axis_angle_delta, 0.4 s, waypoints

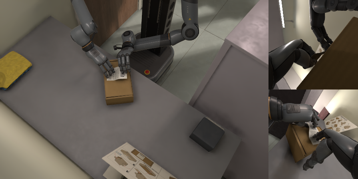R 572 85 86, -2 16 -99, 14 98 15, 96, tips 17 -13 122, 29 106 123, 6 108 125, -18 107 121. L 539 197 109, 65 63 -44, -53 -5 -85, 2, tips 17 -36 123, 24 -55 124, 6 -54 124, -13 -50 120. Base. Camera 1022 601 1146, -37 -26 -89, -59 81 1

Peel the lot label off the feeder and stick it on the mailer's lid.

right position: 0.0 -0.1 -0.7; rotation: -0.90 0.44 0.00 1.6; thumb: -0.1 0.1 0.0; index: 0.0 -0.1 0.0; middle: 0.0 -0.6 0.1; ring: 0.0 0.0 -0.1
left position: 0.6 -0.3 0.0; rotation: 0.60 0.66 -0.45 16.8; gripper: 3.0; thumb: 0.1 1.6 0.0; index: 0.1 -1.2 0.1; middle: 0.0 -1.2 0.1; ring: -0.1 -1.7 0.1
base: 0.0 0.0 0.0
